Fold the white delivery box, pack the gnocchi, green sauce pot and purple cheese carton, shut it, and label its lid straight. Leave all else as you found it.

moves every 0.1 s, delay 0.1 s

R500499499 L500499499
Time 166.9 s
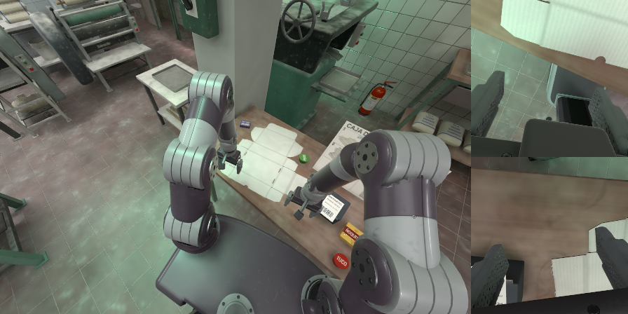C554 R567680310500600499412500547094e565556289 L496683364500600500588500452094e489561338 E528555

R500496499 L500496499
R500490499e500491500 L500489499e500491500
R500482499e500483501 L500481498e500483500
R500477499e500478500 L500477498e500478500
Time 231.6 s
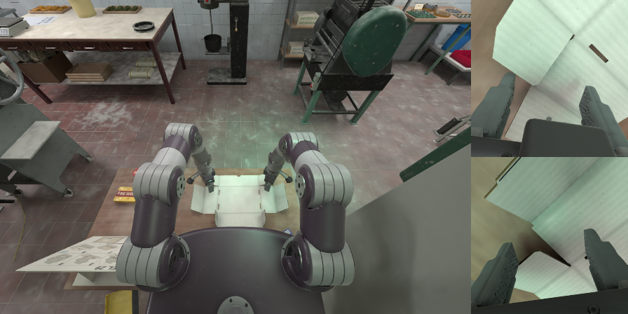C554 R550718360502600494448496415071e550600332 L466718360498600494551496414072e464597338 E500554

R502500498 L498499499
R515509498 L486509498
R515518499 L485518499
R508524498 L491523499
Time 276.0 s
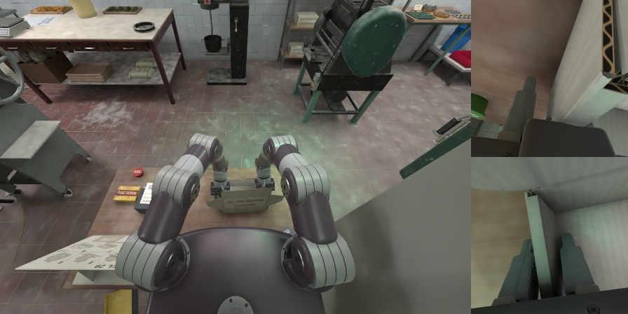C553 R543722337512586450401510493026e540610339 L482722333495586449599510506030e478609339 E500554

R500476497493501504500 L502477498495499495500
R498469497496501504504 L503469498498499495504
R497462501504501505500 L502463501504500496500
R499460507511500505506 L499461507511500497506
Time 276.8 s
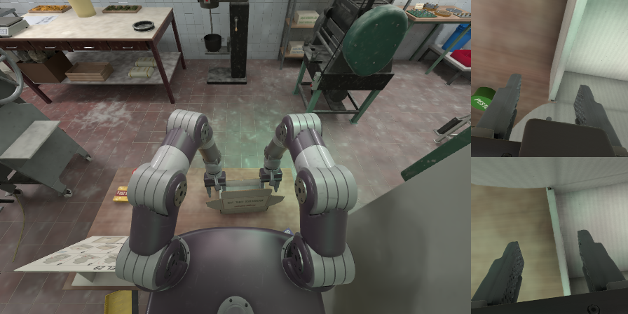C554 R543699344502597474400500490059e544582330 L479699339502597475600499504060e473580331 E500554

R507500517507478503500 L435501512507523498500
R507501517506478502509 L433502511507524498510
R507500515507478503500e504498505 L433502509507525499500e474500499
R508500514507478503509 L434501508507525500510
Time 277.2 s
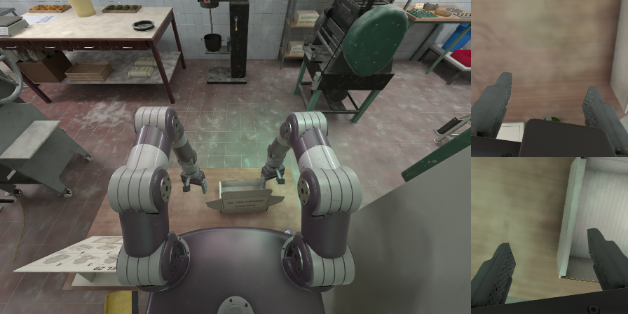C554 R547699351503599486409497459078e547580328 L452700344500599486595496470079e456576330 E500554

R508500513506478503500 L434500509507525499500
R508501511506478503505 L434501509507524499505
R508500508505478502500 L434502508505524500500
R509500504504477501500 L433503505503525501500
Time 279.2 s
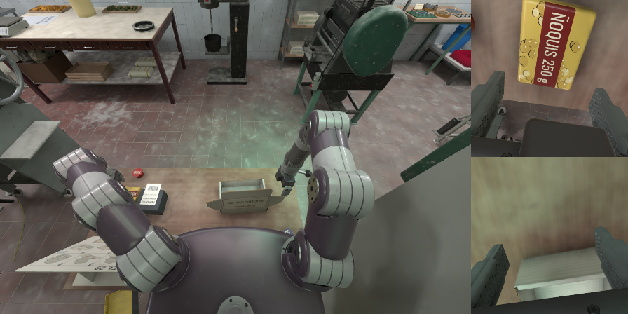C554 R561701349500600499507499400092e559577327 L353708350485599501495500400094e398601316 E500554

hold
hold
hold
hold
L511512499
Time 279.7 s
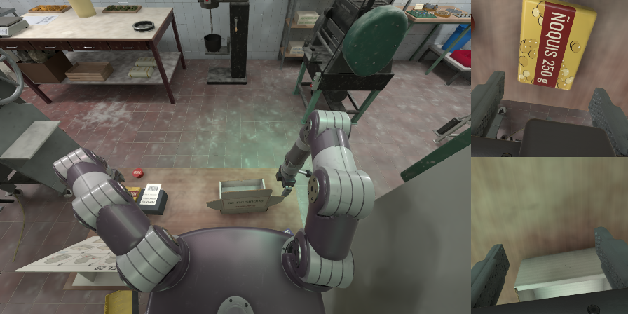C554 R561701348500600499507499400092e559577327 L353708350485599501495500400094e398601316 E500554

L520525500
L519529500
L513527500
L507522499
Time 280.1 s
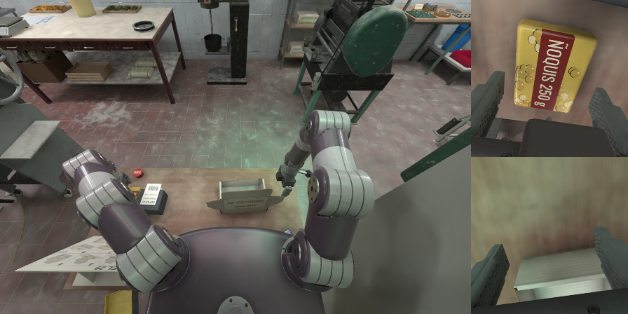C554 R561701349500600499507499400092e559577327 L358717350485599500495500400094e399606318 E500554

L503517499
L501512499
L501509499
L500504499
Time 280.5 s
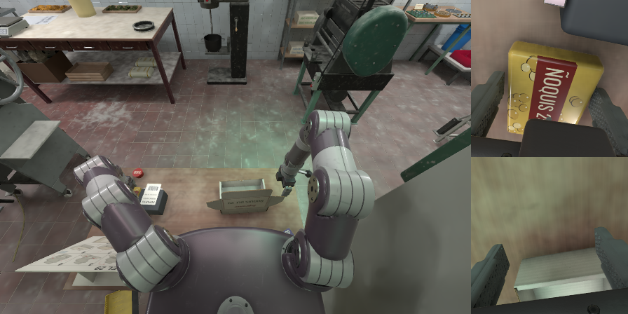C554 R561701348500600499507499400092e559577327 L360725350485599500495500400094e400614319 E500554

hold
hold
L501498499500501501497
hold
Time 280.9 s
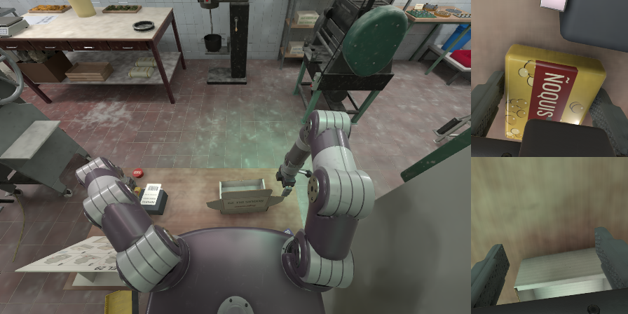C554 R561701348500600499507499400092e559577327 L360727350485599501495500400094e400615319 E500554

L501499500500500500500
L501499499500499500497
hold
L501498499501500500497
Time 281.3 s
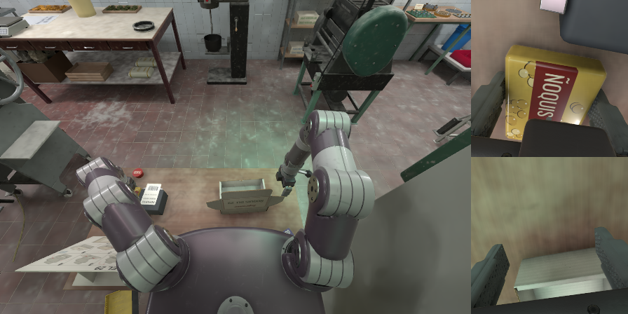C554 R561701348500600499507499400092e559577327 L360727350484599500495500400088e400615319 E500554

hold
L501499499500500500497
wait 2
L501498499
L501493499
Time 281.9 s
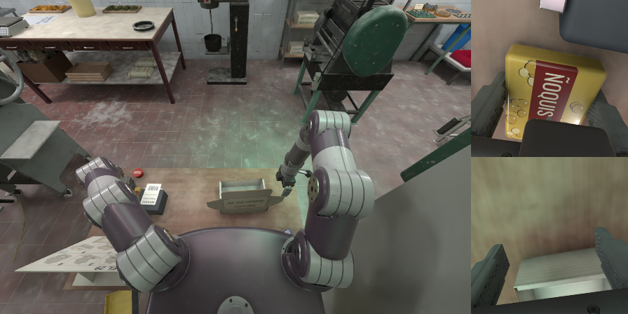C554 R561701348500600499507499400092e559577327 L360727350484599501495500400085e400615319 E500554

L501486499
L501475499
L501468499
L501477499
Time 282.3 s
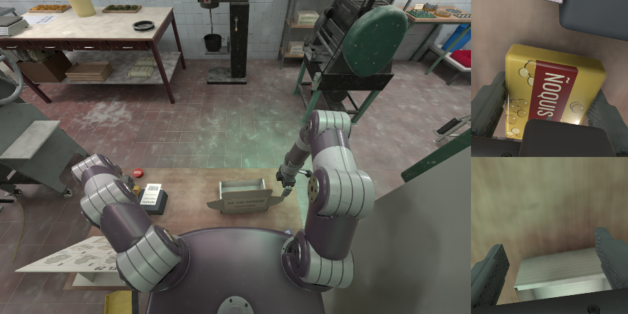C554 R561701348500600499507499400092e559577326 L360721350484599501495500400085e400610318 E500554

R501500499
L500498500
hold
L501495499
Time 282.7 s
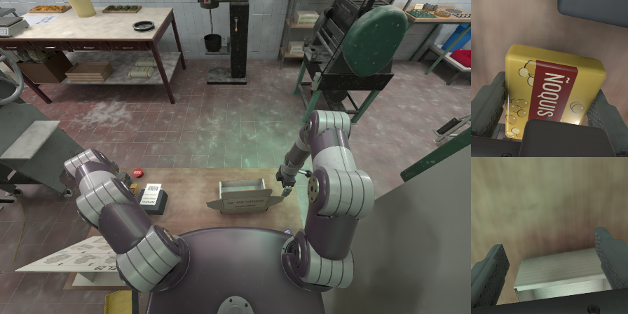C554 R561701348500600499507499400092e559577327 L360716350485599501495500400085e400605318 E500554

L502482499
L504468499
L512463498500495499500
L523466497501490498500
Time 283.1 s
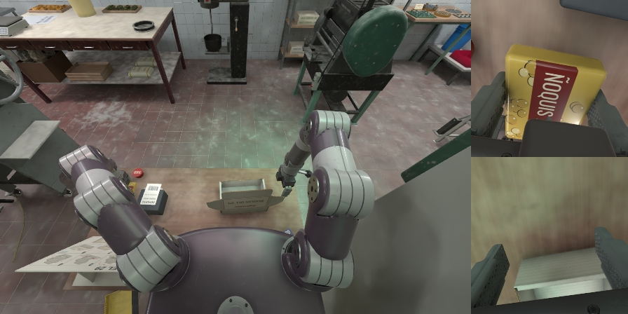C554 R561701348500600499507499400092e559577327 L361710350484599501495500400085e401598318 E500554

L542478497501485497500
L559490498501481496500
L567496498501479496500
L568498497501479496500
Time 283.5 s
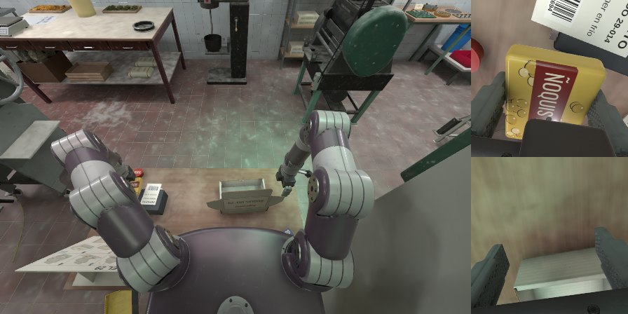C554 R561701349500600499506499400092e559577327 L377700349488599500516502401085e409585319 E500554

L568499497501479495500
L568500497501479495500
L567500497502479495500
L565500497502478496500
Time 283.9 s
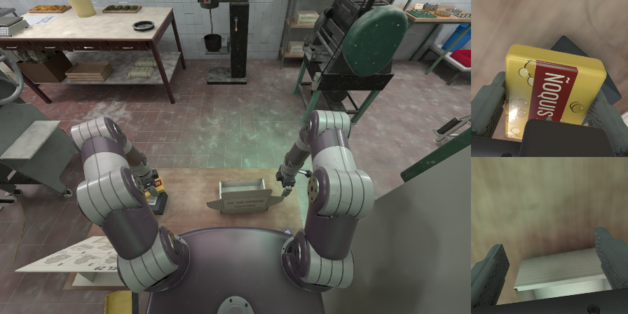C554 R561701348500600499507499400092e559577327 L405700348494600499547502412085e423579324 E500554

L564499497500478496500
L564500497499479497500
L564501496498479498500
L564501497498479499500
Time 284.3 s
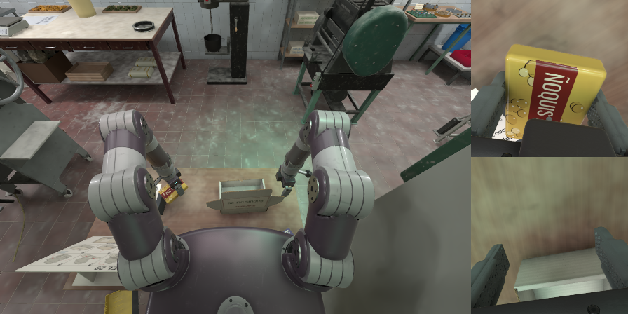C554 R561701348500600499507499400092e559577327 L433701347498600499573500431085e439576327 E500554

L564500496497479500500
L563499496496479501500
L563499496496479500500
L563499496496479500500
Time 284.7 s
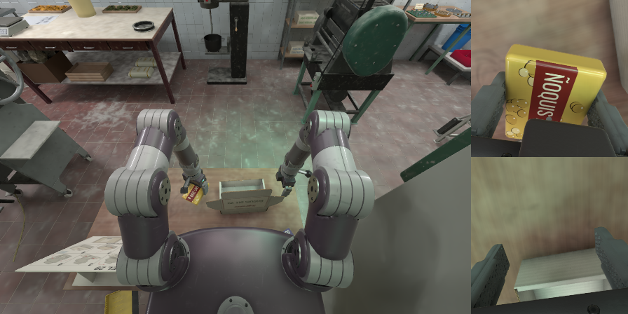C554 R561701348500600499507499400092e558577327 L459701346498600494591499457085e459577329 E500554

L563499497496480500500
L563499497496480500500
L563499497496479500500
L558501497496480500500
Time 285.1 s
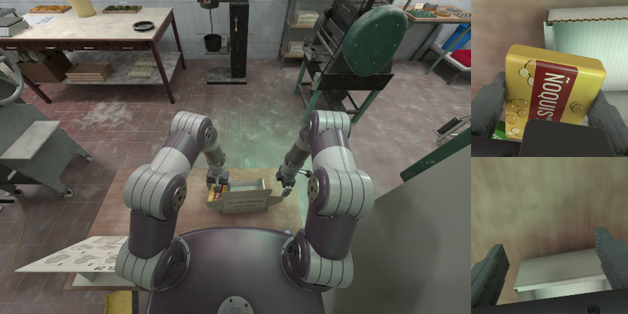C554 R561701348500600499507499400092e558577327 L490701345499599487600500491085e482580326 E500554

L536510497498488499500
L513520498499496499500
L501530499
L498536499
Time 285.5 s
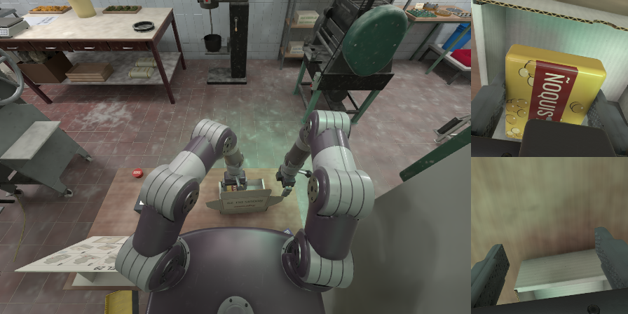C554 R560701348500600499507499400092e558577327 L502707345500599484600501506085e488589328 E500554

L499534499
L500528499
L500521499
L499514499
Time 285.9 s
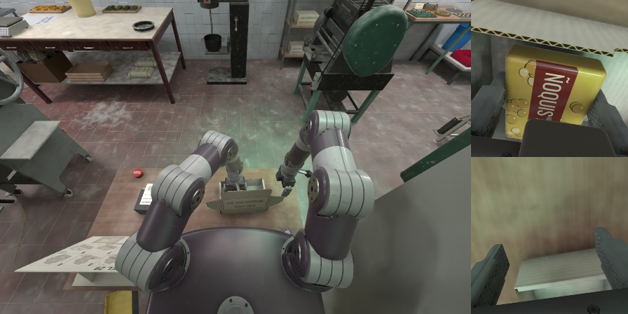C554 R561701348500600499507499400092e558577326 L502721344501599484600500506085e489599329 E500554

L499508499
L499504499
hold
L500500499500500500507
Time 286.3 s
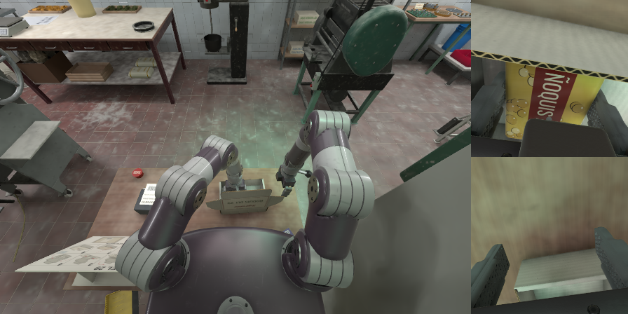C554 R561701348500600499507499400092e558577327 L502726344501599484600500506085e490604330 E500554

hold
Re500501499 Le501499504
hold
hold
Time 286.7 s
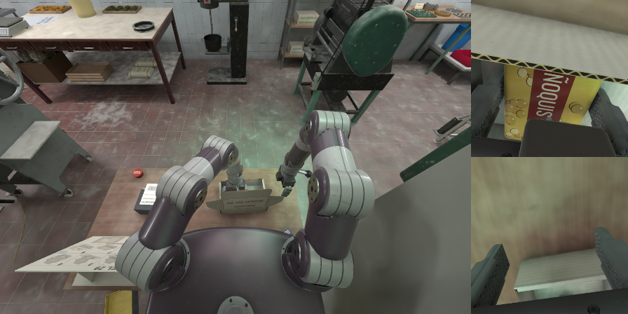C554 R561701348500600499507499400092e558577326 L502726345501599484600500506092e490604331 E500554

hold
L499499499
hold
L498499499
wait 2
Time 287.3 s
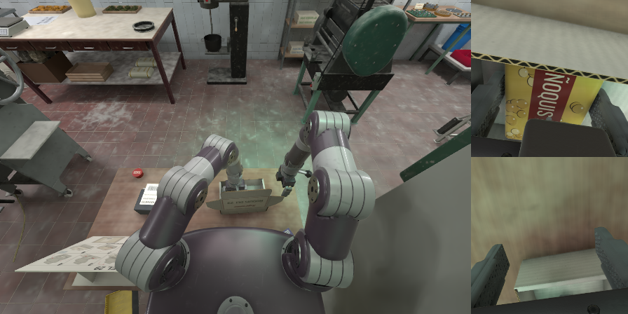C554 R561701348500600499507499400092e558577326 L502726344501599484600500506092e490604331 E500554

L499499499
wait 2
R501498498501508500500 L499491499
R503498498501517500500 L499482499
R505497497500526500500 L499472499
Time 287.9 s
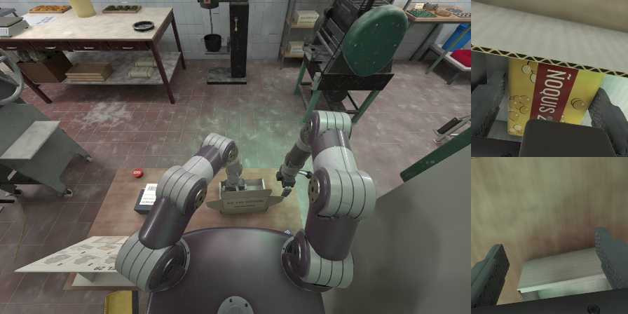C554 R561701348500600500498500400092e558577326 L502723344501599484600500506092e490603331 E500554

R506497496500534500496 L499464500501500500500
R507497496500537500500 L499458507506500500500
R507497495500538500500 L495457514511503501500
R507496495500538500500 L477471513509517500500
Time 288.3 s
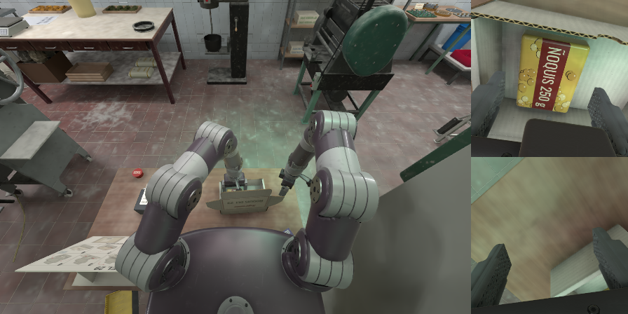C554 R564700347500600500450500414088e560576325 L502707347501600491600500506092e488588328 E500554

R507497496500537500496 L459488508505532500496
R506497496500537500500 L449496505503540500500
R505497495500538500500 L447497503503542500500
R504498492500538500500 L447498495502541500500
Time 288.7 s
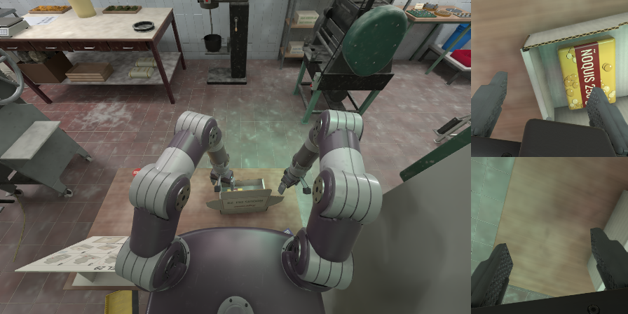C554 R567699345500600500411500455084e563575324 L485702351500600499591499459088e479579328 E500554

R503498490500537500496 L448498488501541501497
R503498489500537500500 L448498484501541501500
R503499490500538500500 L449499480500541501500
R503499490500538500500 L453500471500539501500
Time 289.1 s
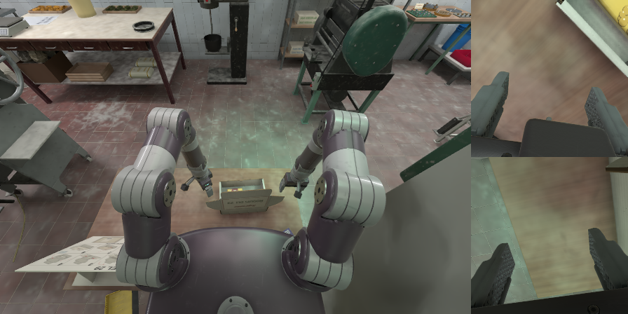C554 R569698342500600500401500511080e565574323 L463701346501600500551500414085e463576329 E500554

R503499490500537500496 L459500461500537501497
R503499490500537500500 L469499450500533501500
R503499490500538500500 L480500442500528500500
R504498490500538500500 L491500439500523501500
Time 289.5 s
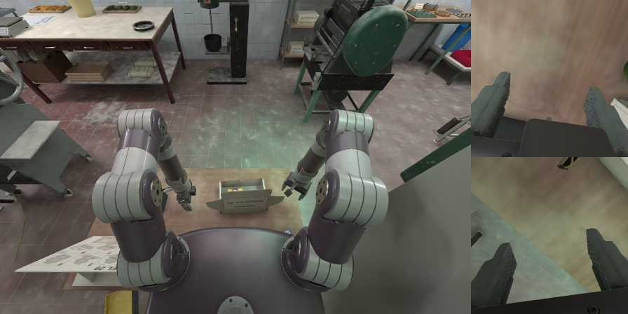C554 R571698338500600500422500563076e567573321 L448701328501600501501501400082e449574325 E500554

R503498490500535500500 L499500440499517501500
R502499494500521500500 L501499462499509501500
R501500498500507500497 L501500486
L500500498
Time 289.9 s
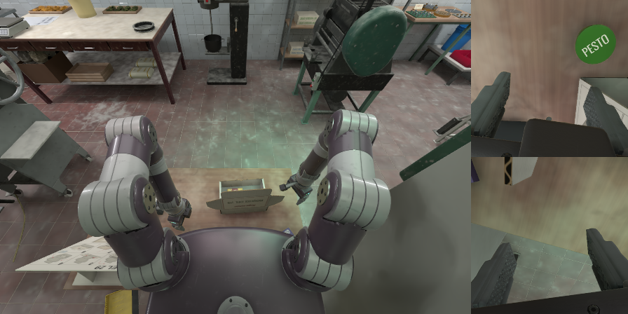C554 R572698335500600500454500589074e568573321 L446701309500600500480500402082e444575320 E500554

L500500500500500500500
hold
R499499498500500500500
hold
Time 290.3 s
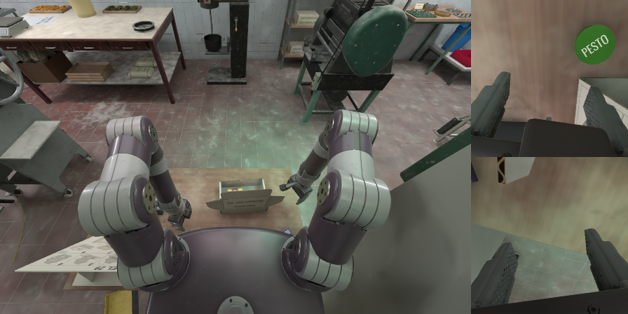C554 R572698335500600500454500589073e568573321 L446701309500600500480500402082e444575320 E500554

R500499499
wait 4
L500500499
hold
hold
hold
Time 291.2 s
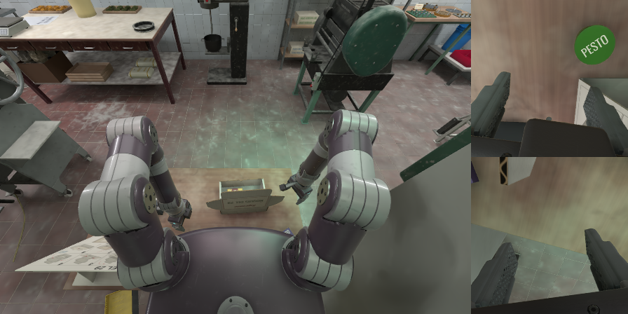C554 R572698335500600500454500589073e568573321 L447701309500600500480500402082e444575320 E500554

B496499500
B484496501
B470492503
B464490504
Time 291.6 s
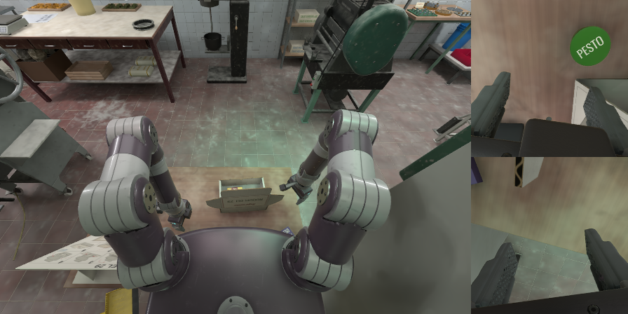C554 R572699333500600499454501589073e568573319 L447702307500600500480500402082e445575319 E500554

B468492503
B482495501
hold
hold
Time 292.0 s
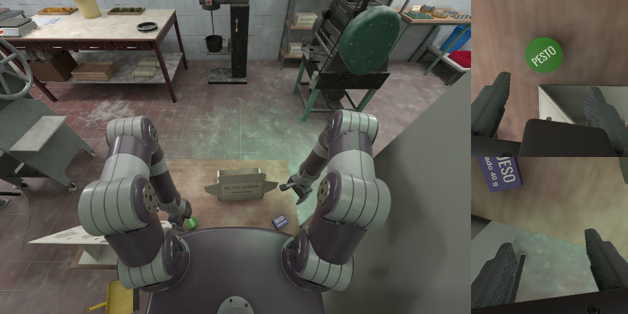C553 R571697337500600501454499589073e567573326 L446700311500600501480501402082e443575325 E500554

hold
hold
hold
hold
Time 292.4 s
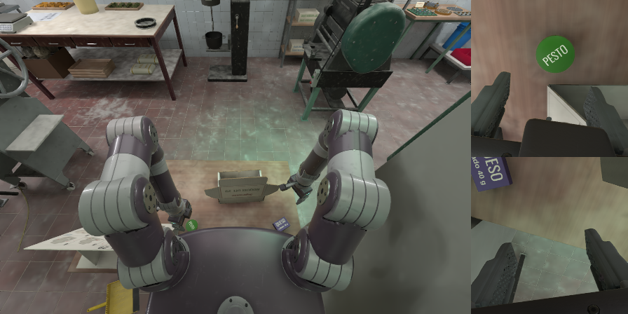C554 R572698334500600499454501589073e568573319 L447701308500600500480500402082e445575318 E500554

hold
hold
hold
R497492497
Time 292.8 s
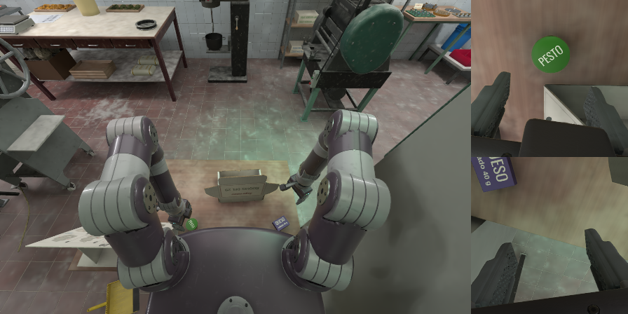C554 R572698335500600500454500589073e568573321 L446701309500600500480500402082e444575320 E500554

R493485490500501500500
R487485482
R482490475
R482500471
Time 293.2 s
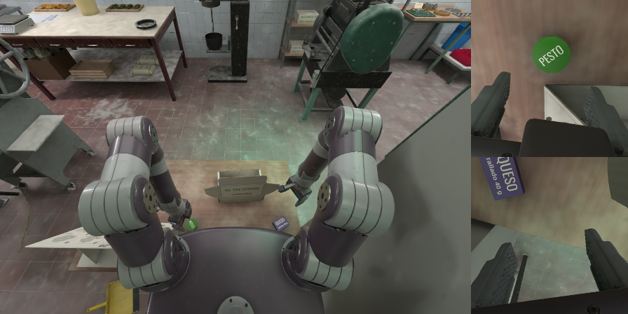C554 R568693330500600500455500589073e565568318 L446701309500600500480500402082e444575320 E500554

R482511470500500501500
R484519469499500502500
R486523469499500503500
R487525469499500503500
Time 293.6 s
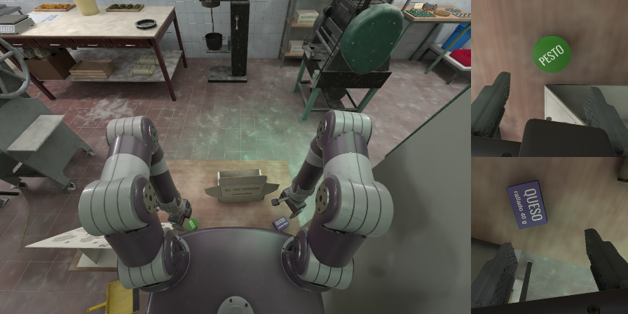C554 R560700315498600499455500589073e562573320 L447701309500600500480500402082e444575320 E500554

R489524471499500503500
R493515481
hold
hold
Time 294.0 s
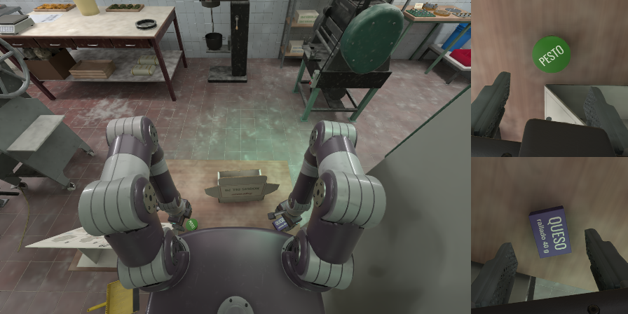C554 R556707308495600498455500589073e562582322 L446701309500600500480500402082e444575320 E500554

hold
R504514502500499500500 L506519499499500494500
R507529504500498500500 L511538498498501489500
R506532505500498500500 L510542498497501489500
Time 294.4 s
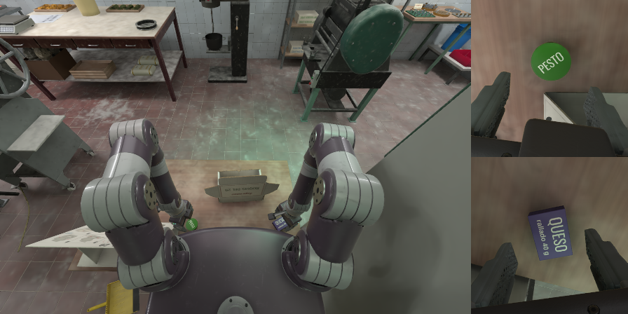C554 R557712309495600498454500589073e563584324 L448707310506600499480500402082e443579322 E500554

R504528503 L507538498498501492500
R502521500 L504530498
R500515498 L501522497
R500511498 L500515498
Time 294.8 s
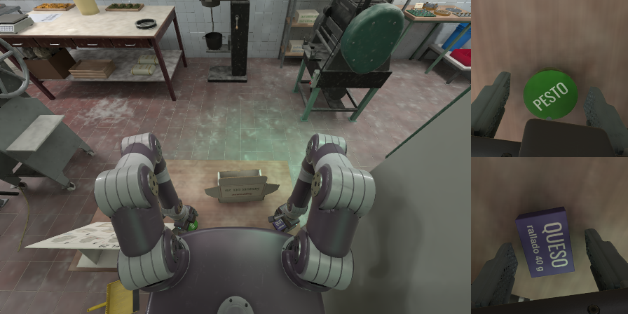C554 R559723309495600497453500588073e566597325 L451723308515599496478499402082e437597327 E500554

R500509499 L500510499
L500505500
R500501500
hold
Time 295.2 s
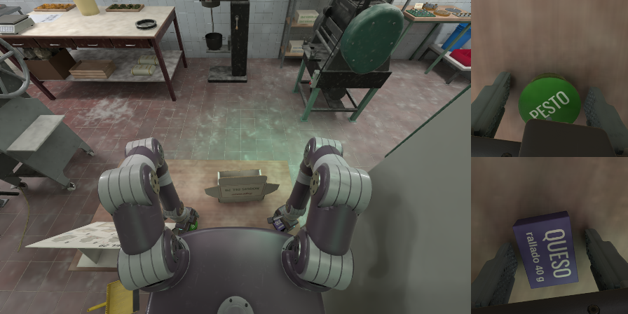C554 R559726309495600498453500588073e566601326 L451727308515599496478500402082e437603328 E500554

R500499499500500500497 L500499499500500500497
hold
R500499499500500500497 L500499499500500500497
hold
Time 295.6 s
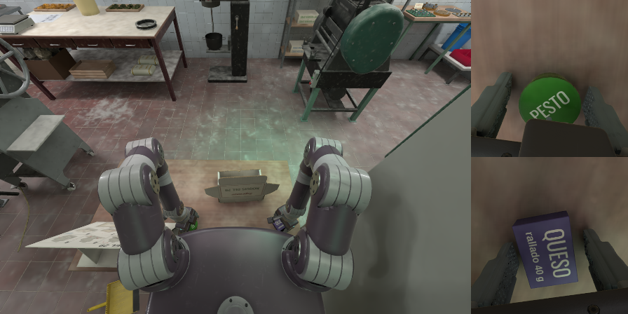C554 R559726310495600498453500588067e566601326 L451726309515599496478500402077e437602328 E500554

R500499499500500500497 L500499499500500500497
hold
R500500499500500500497 L500499499500500500497
hold
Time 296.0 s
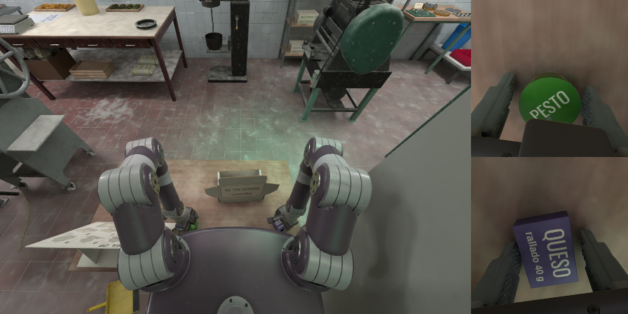C554 R559726309495600497453500588061e566601326 L451726308515599496478500402071e437602328 E500554

R500499499500500500497 L500500499500500500497
hold
R500499499500500500497 L500499499500500500497
hold
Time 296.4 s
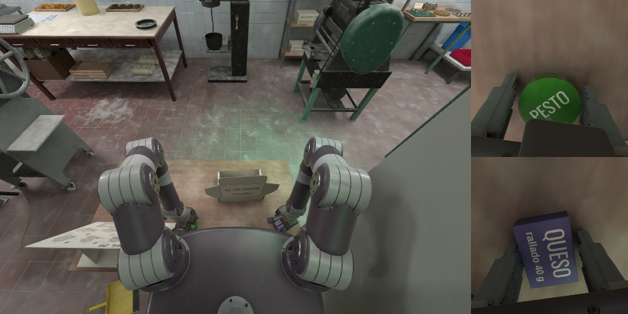C554 R559726309495600497453500588055e566601326 L451726308515599496478499402065e437602328 E500554

R501500499500500500497 L500499499501500500497
hold
R500499500500500500497 L500500499500500500497
hold
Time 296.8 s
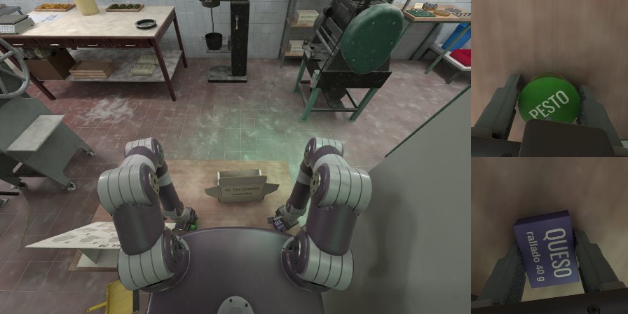C554 R559726309495600497453500588049e566601326 L451726308515599497478500402059e437602328 E500554

R500499499501500500497 L500500500500500500497
hold
R500499499 L500498499
R500494499 L500493499500500500497
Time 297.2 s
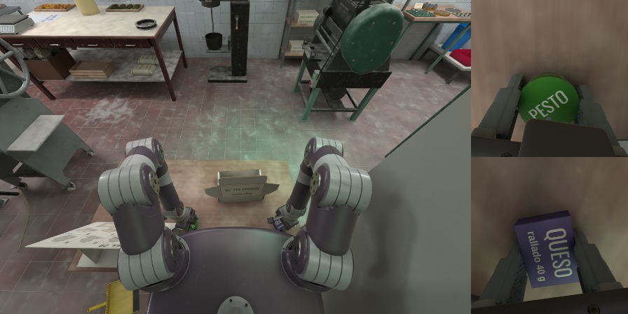C554 R559726309495600498453500588049e566601326 L451726309515599496478500402057e437602328 E500554

R500486499 L500487499
R500477499 L500477499
R500472499 L500471499500500500497
R500480499 L500480499
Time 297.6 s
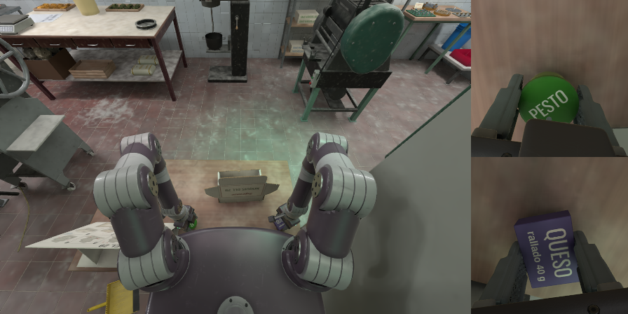C554 R559719309495600498453500588049e566596325 L451719308515599496478500402056e437596327 E500554

hold
hold
hold
R500499499
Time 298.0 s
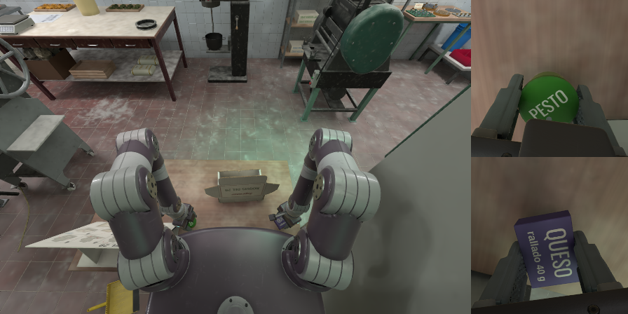C554 R559716310495600498453500588049e566590324 L451716309515599496478500402056e438591326 E500554

hold
R500497498 L500492498
R500493499 L499480499
R500488500 L497471508501502502500
